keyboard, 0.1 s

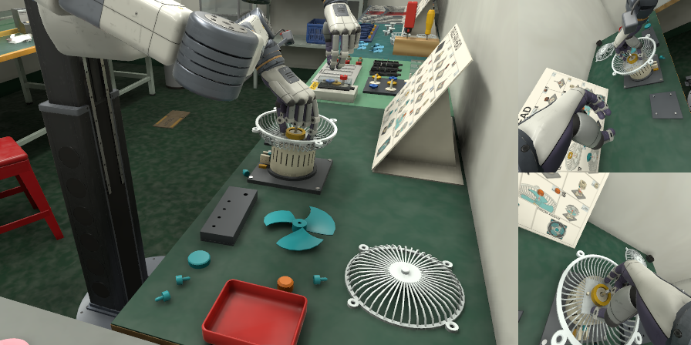R 78 356 839, 0 100 0, 78 0 -62, 34, tips 17 15 124, 14 85 125, 7 44 73, -10 40 65, -22 39 57. L 187 269 1075, 0 100 0, -19 0 98, 24, tips 15 -27 124, 24 -66 126, 7 -67 125, -10 -41 66, -21 -39 60. Base. Camera 459, 0 48 88, 100 0 0

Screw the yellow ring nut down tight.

R> z7 index 1 -6 1
